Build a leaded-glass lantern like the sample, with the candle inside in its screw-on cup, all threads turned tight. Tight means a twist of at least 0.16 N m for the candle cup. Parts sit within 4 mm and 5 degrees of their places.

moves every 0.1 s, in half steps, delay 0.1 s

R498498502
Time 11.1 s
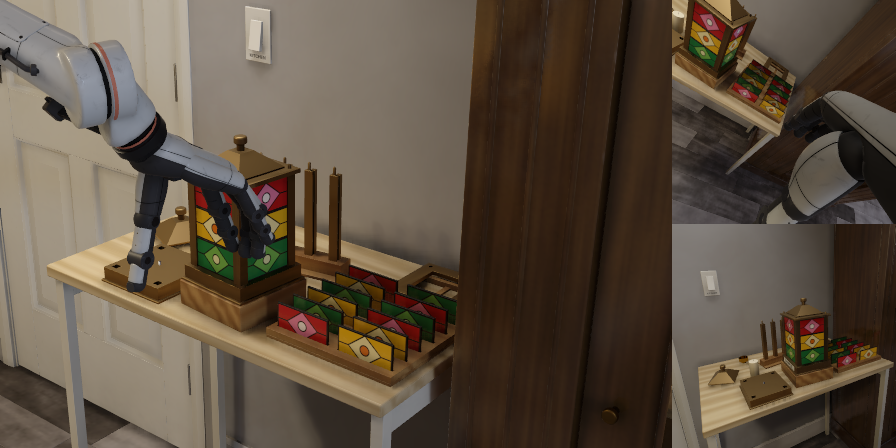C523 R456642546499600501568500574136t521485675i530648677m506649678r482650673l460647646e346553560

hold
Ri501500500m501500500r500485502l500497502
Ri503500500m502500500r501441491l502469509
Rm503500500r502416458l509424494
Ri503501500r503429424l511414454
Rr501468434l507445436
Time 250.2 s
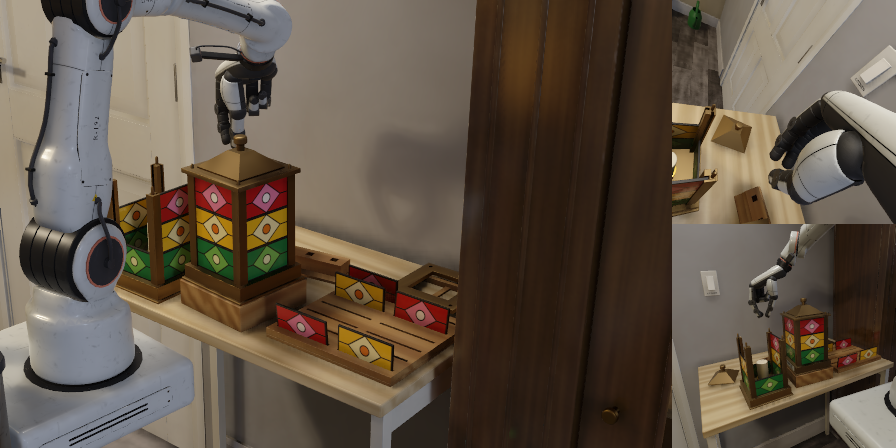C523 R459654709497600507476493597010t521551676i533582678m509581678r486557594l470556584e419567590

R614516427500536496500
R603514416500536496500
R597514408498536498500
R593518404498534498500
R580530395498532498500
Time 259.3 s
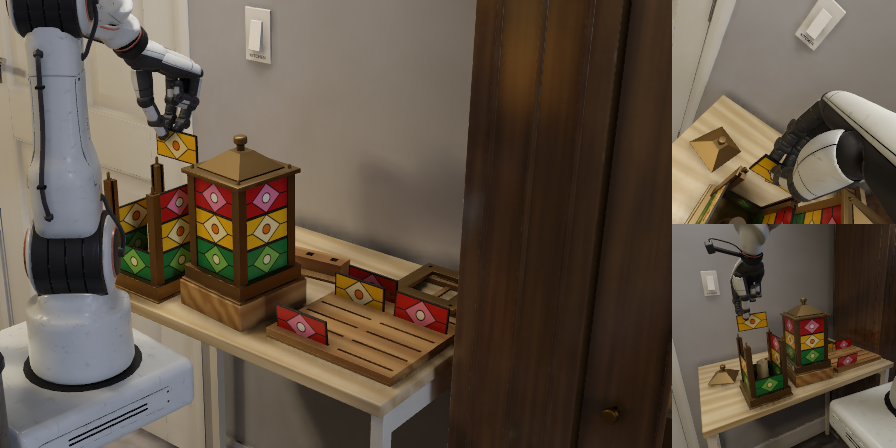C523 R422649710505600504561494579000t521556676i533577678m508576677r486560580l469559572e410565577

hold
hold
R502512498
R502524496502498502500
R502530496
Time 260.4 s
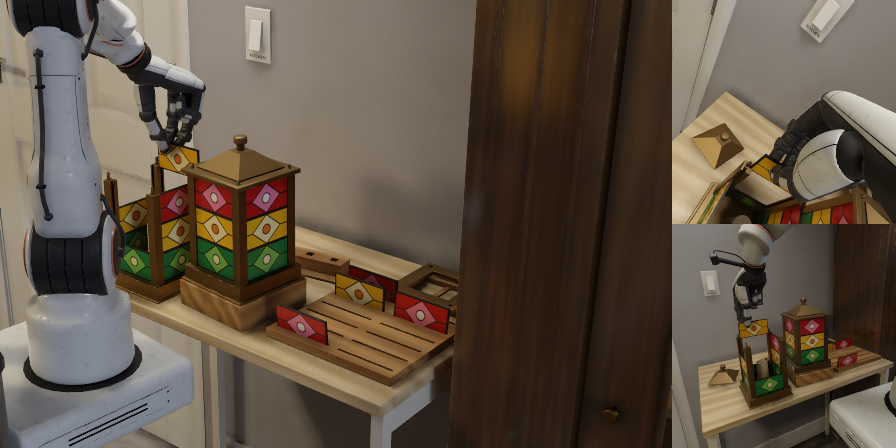C523 R422656710504600505561494579000t521556676i533577678m508576677r486560580l469559572e410565578

R500528498
R502548498
R502560498
R502566496t501516495i498491497m500493497r500501499
R500566496
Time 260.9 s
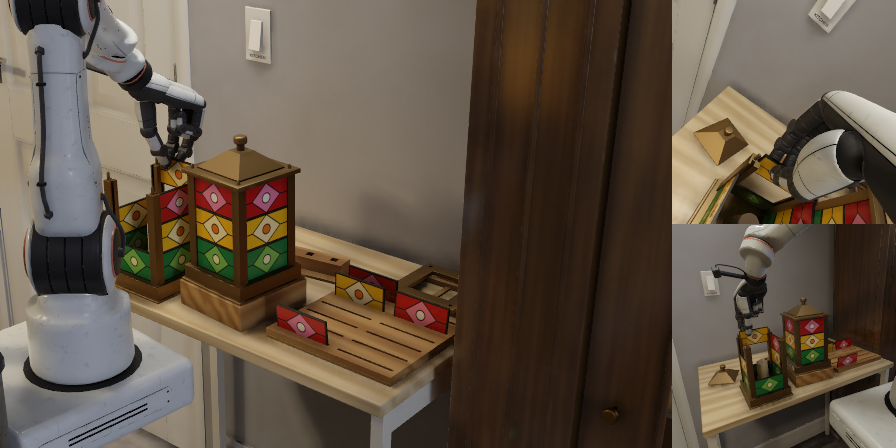C523 R422667710504600505561494579000t521556676i533577678m508576677r486560580l469559572e410565583

R500562498
R500556498
R502544496
R502528496
R502512498
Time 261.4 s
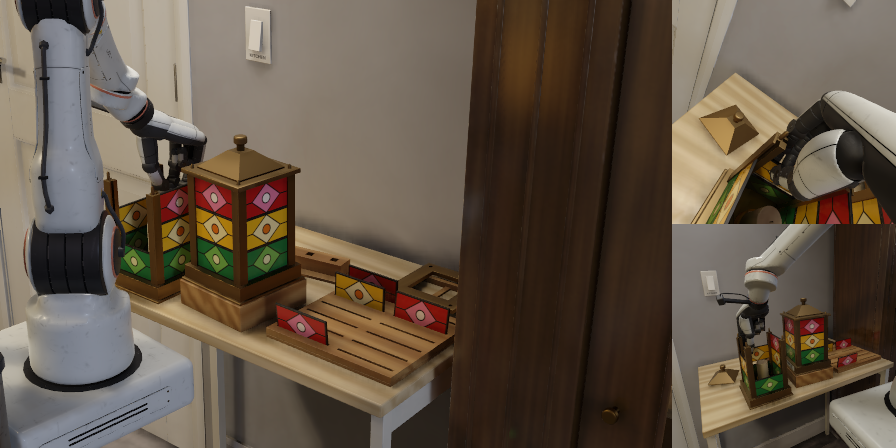C523 R422683710504600505561494579000t521556676i533576678m509577678r486561579l469559572e409566590

hold
hold
hold
Rt501508497i499496498m500496498
R500498498500498500500t501500500i500499500m500499500
Rt500499500i500501500m500501500
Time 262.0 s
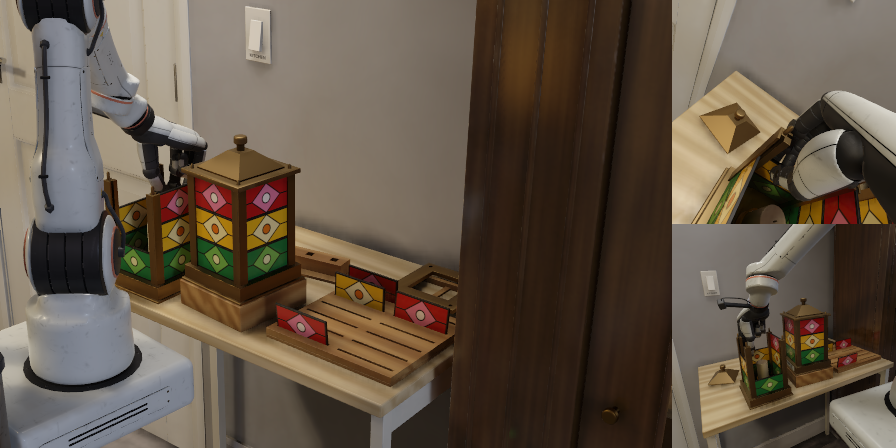C523 R422683710504600505560494580000t521555676i533577678m509577678r486561579l469559572e409566590

R502496498500500500500t500499500i500502500m500502500
R502484498t500499500i500502500m500503500
R502466498t500498500i500503500m500503500
R500442498i500502500
R500426498i500502500m500502500r500498503l500499502
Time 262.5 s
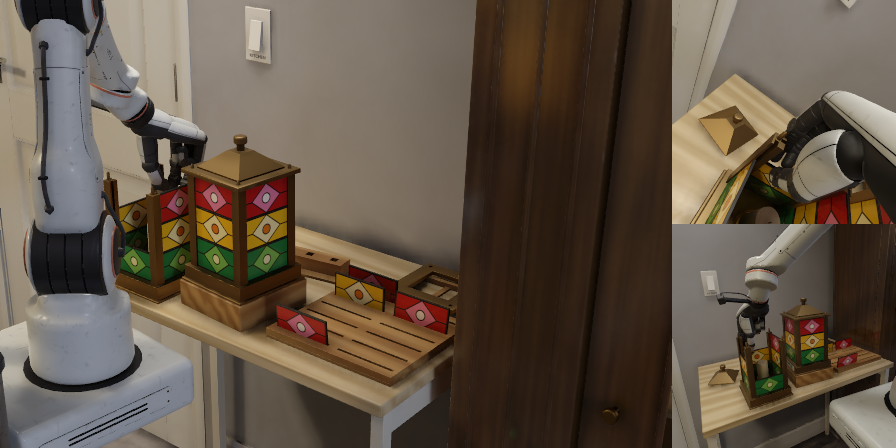C523 R422677710504600505560493580007t521552676i533580678m509581678r486561579l469559572e410565586

R500422498t500499500r500497509l501497508
R502428498r500499507l501498505
R510450497t500499500r500499504l502497505
R522472499r500500503l501498504
R548488499
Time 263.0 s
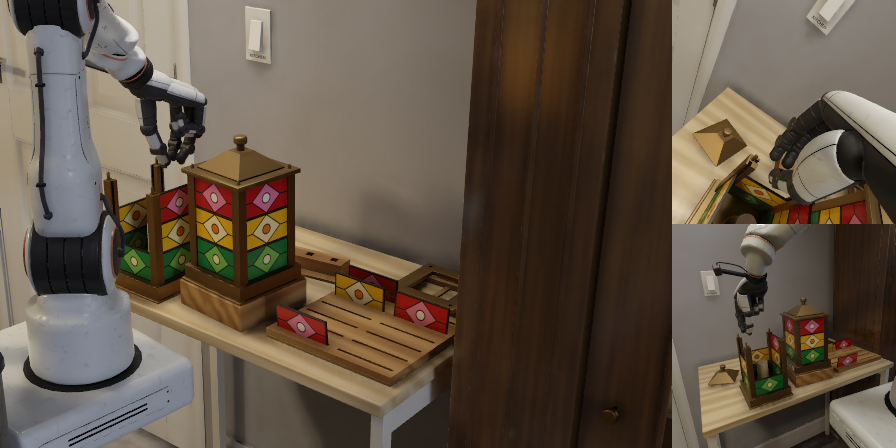C523 R424661710504600505560494580009t521551676i533581678m509582678r486558588l470555580e410565580

R574496498r500500503
R600500496r500500503l500500502
R618500497r500500503
R626500497r500500503l500501502
R624498495502502498500
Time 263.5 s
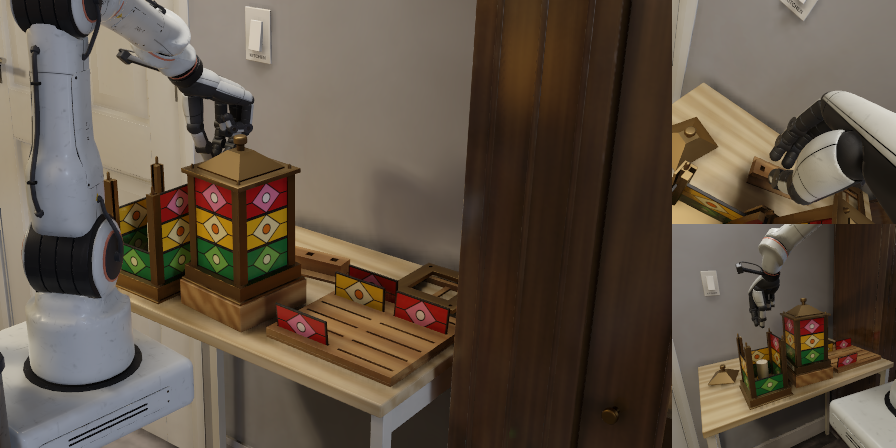C523 R451661710503600504560495580009t521551676i533581678m509582678r486558592l469555584e411565582

R626504489
R623510481
R622522469
R616528459
R609538446500502498500
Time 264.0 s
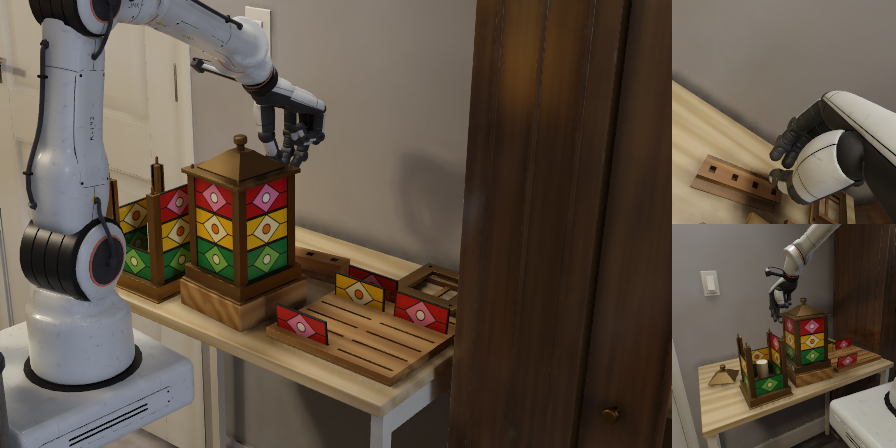C523 R483666705502600505560495580009t521551676i533581678m509582678r486558593l469555584e417566588

R600546436
R592554428
R582558423
R572558422
R567558420
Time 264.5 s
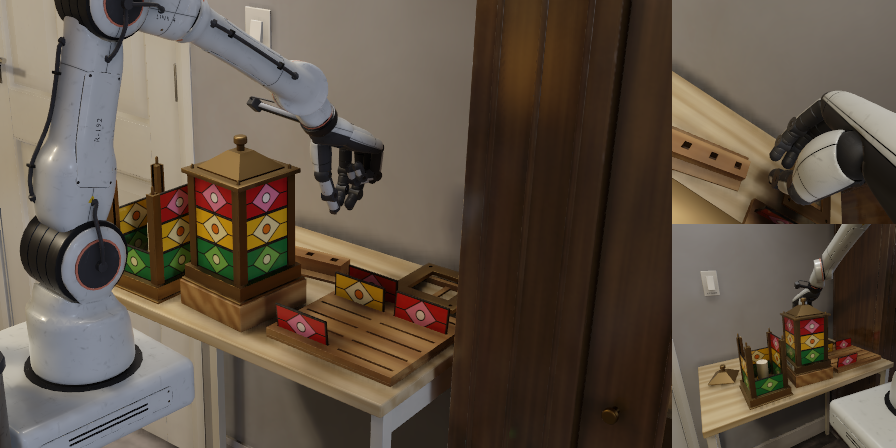C523 R507680687502600505560495580009t521551676i533581678m509582678r486558593l469555584e425567591

R566558422
R564556426
R554550437
R539538450
R522530471
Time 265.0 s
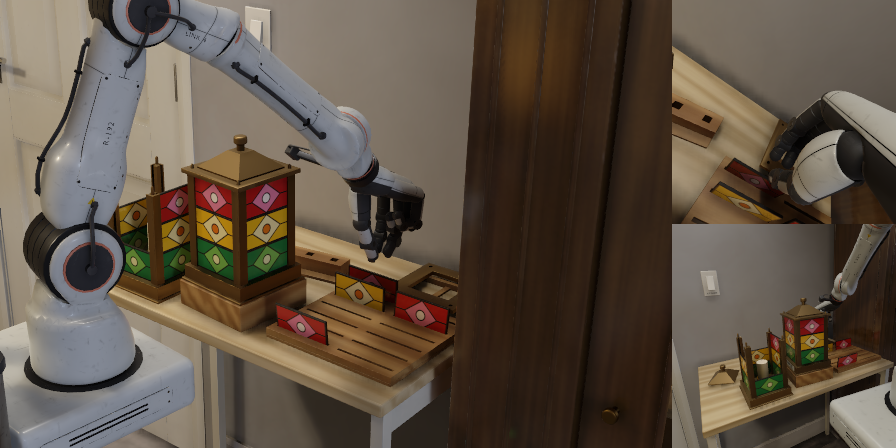C523 R523694669502600506560494579009t521551676i533581678m509582678r486558593l469555584e435570592

R507526488498502498500
R500518496
hold
hold
hold
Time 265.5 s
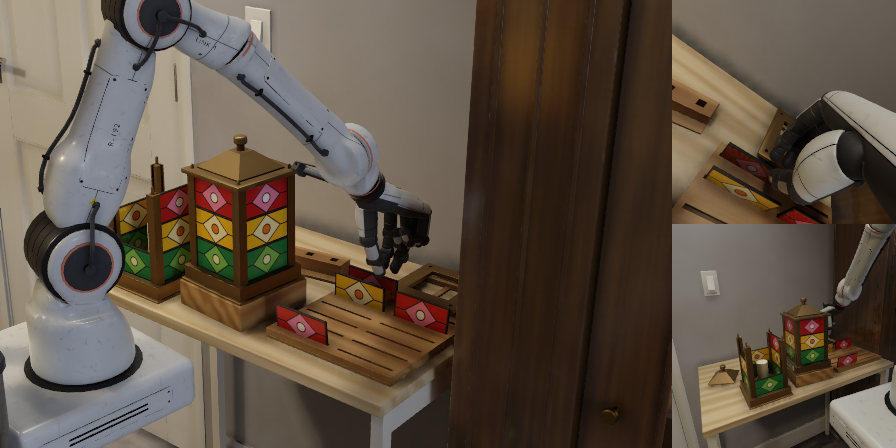C523 R524698668503600505561494579009t521551676i533581678m509582678r486558593l469555584e437571593

hold
R498498500
R496498502
hold
hold
hold
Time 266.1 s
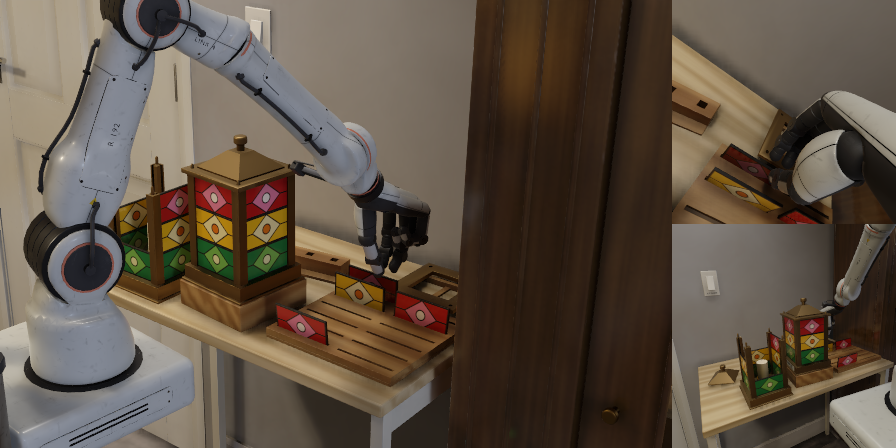C523 R524698668503600505561494579009t521551676i533581678m509582678r486558593l469555584e437571593

R500510498
R500522498502498500500
R500528498
R500524498500500500500
R498514498
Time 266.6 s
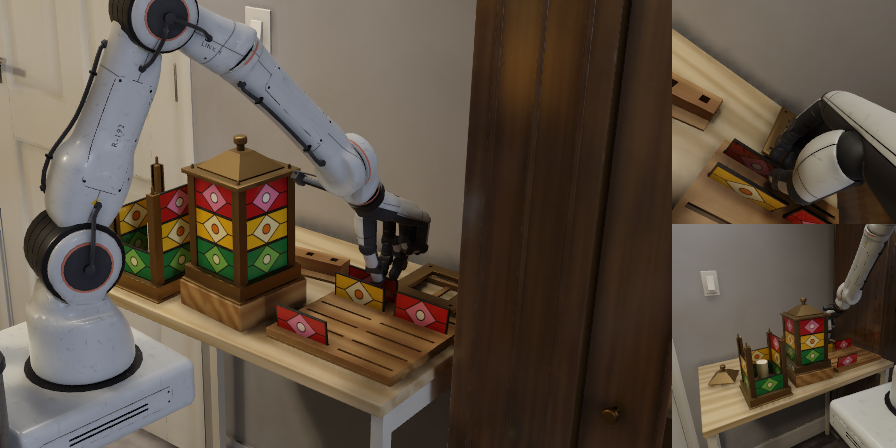C523 R524703668503600505560494579009t521551676i533581678m509582678r486558593l469555584e440572595

hold
hold
hold
Rt500504500i500495500m500494500
hold
Rt500504500i500495500m500494500
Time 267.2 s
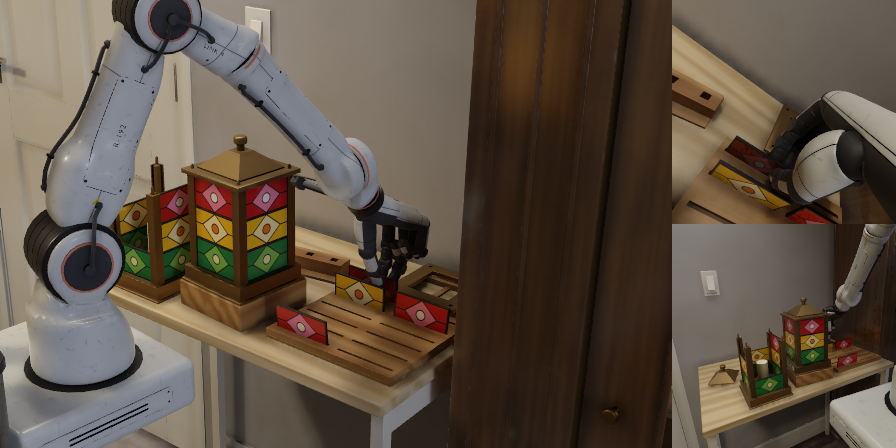C523 R524704668503600505561494579003t521554677i534578678m509578678r486558593l469555584e440572595

Rt501500500i500497500m500499500
Rt501507498i499497499m499497498r500500499l501500499
Rt502514495i499494497m499494496r500500496l501501496
Rt502519493i498493496m499491495
Ri498492497r500500496l501501496
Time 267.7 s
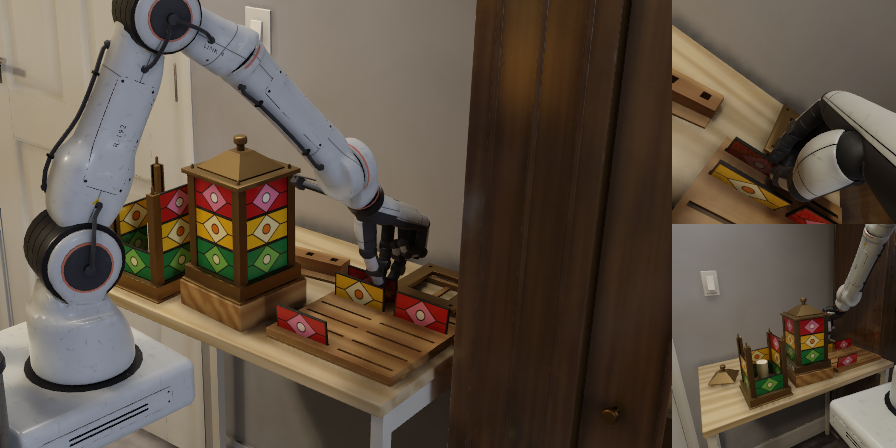C523 R524704668503600505561494579000t522556676i534576678m509576677r486558590l470556581e440572595

R500492500r500500496l501501497
R500484500r500500496l501501497
R498474498r500501496l500501497
R498466498r500501496l500501497
R496460504
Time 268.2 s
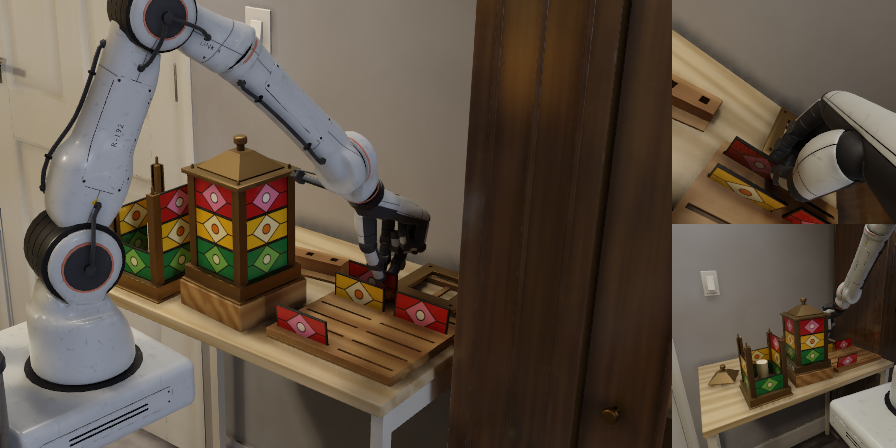C523 R524699668503600505561494579000t521556676i533576678m509576677r486558584l470558576e438571593

R491462515t501516494r499501496l500501497
R482464537
R468460564
R459456583r500502498l500501498
R455452589
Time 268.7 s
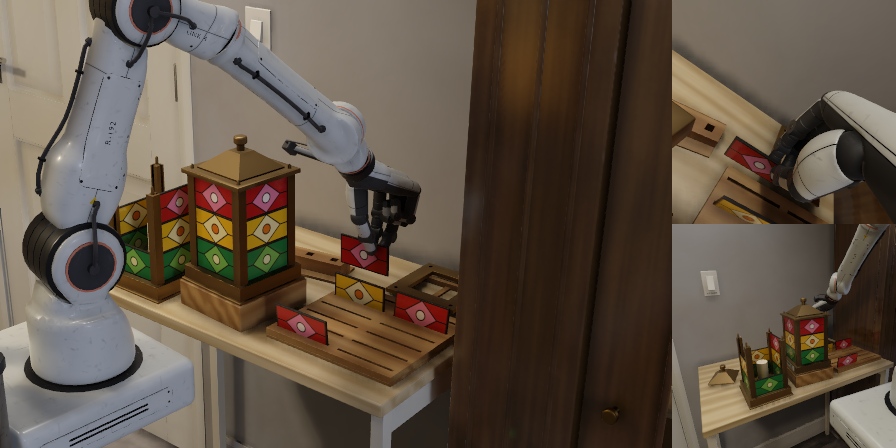C523 R517689681503600505561494579000t521556676i533576678m509576677r486559580l469559573e432570594

R453450591
R447446595
R437442594
R423438585
R408434572
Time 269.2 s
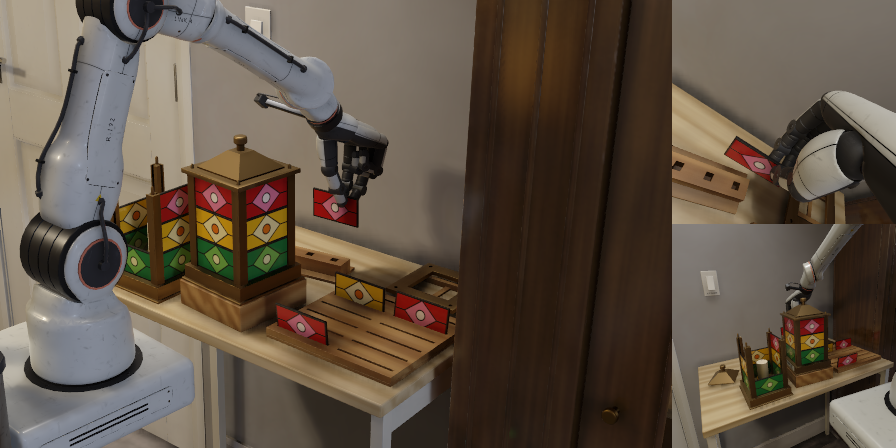C523 R502675706503600504561495579000t521556676i533576678m509576677r486561579l469560572e427569598

R395436550
R387438529
R378442505
R377446487
R376450475500498502500
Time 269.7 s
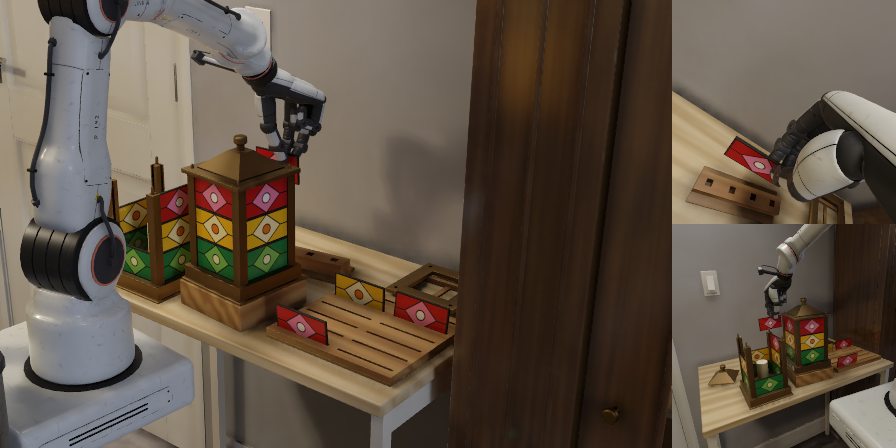C523 R471659712505600505561493579000t521556676i533576678m509576677r486561579l469560572e415566588

R376452469500498502500
R376454467
R380454467
R396460472
R418472477
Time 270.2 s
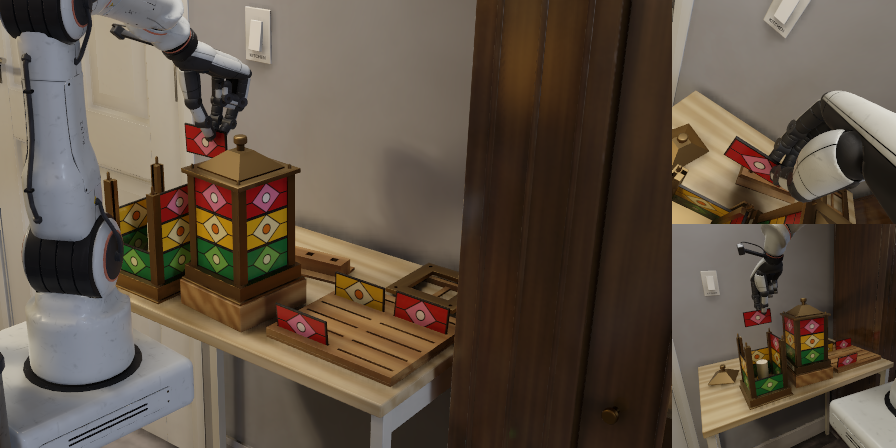C523 R439646705506600506561492579000t521556676i533576678m509576677r486561579l469560572e410565570

R449490485
R473506492
R490522497
R498528496
R502520496
